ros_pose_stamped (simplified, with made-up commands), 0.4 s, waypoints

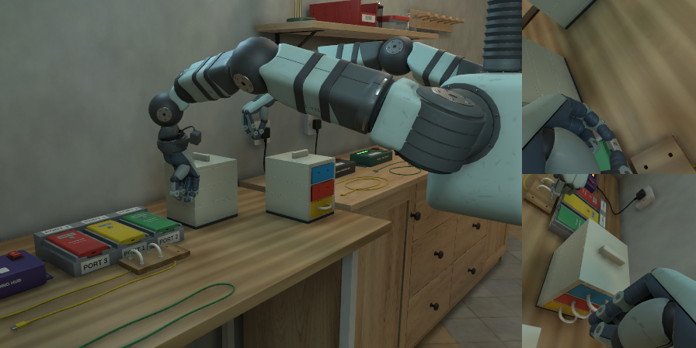R 677 -78 210, 0 -1 -100, 51 86 0, 0, tips 11 34 104, 18 40 105, 3 41 105, -10 42 102. L 603 242 109, -11 39 -92, -24 88 40, 6, tips 15 -26 90, 15 -53 91, 5 -37 62, -9 -34 56. Base. Camera -177 860 399, 65 -73 -23, -75 -66 0
right_pose: {position: {x: 0.6765, y: -0.0775, z: 0.2104}, orientation: {x: 0.263, y: 0.965, z: -0.003, w: 0.001}}
right_gripper: {position: 0.0000}
right_thumb: {thumb_x: 0.0110, thumb_y: 0.0340, thumb_z: 0.1037}
right_index: {index_x: 0.0184, index_y: 0.0401, index_z: 0.1048}
right_middle: {middle_x: 0.0032, middle_y: 0.0409, middle_z: 0.1051}
right_ring: {ring_x: -0.0102, ring_y: 0.0422, ring_z: 0.1020}
left_pose: {position: {x: 0.6033, y: 0.2419, z: 0.1092}, orientation: {x: 0.128, y: -0.970, z: -0.203, w: 0.032}}
left_gripper: {position: 0.0063}
left_thumb: {thumb_x: 0.0147, thumb_y: -0.0259, thumb_z: 0.0904}
left_index: {index_x: 0.0151, index_y: -0.0530, index_z: 0.0914}
left_middle: {middle_x: 0.0054, middle_y: -0.0367, middle_z: 0.0621}
left_ring: {ring_x: -0.0088, ring_y: -0.0335, ring_z: 0.0555}
base: {forward: 0.0000, left: 0.0000, turn_left: 0.000}

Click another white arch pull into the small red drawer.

right_pose: {position: {x: 0.6768, y: -0.0775, z: 0.2102}, orientation: {x: 0.264, y: 0.964, z: -0.004, w: -0.001}}
right_thumb: {thumb_x: 0.0113, thumb_y: 0.0363, thumb_z: 0.1032}
right_index: {index_x: 0.0183, index_y: 0.0411, index_z: 0.1046}
right_middle: {middle_x: 0.0033, middle_y: 0.0400, middle_z: 0.1049}
right_ring: {ring_x: -0.0102, ring_y: 0.0427, ring_z: 0.1019}
left_pose: {position: {x: 0.6037, y: 0.3113, z: 0.0693}, orientation: {x: 0.001, y: -0.936, z: -0.352, w: 0.007}}
left_gripper: {position: 0.0066}
left_thumb: {thumb_x: 0.0147, thumb_y: -0.0253, thumb_z: 0.0899}
left_index: {index_x: 0.0150, index_y: -0.0523, index_z: 0.0914}
left_middle: {middle_x: 0.0054, middle_y: -0.0367, middle_z: 0.0623}
left_ring: {ring_x: -0.0088, ring_y: -0.0335, ring_z: 0.0556}
base: {forward: -0.0003, left: -0.0003, turn_left: 0.000}
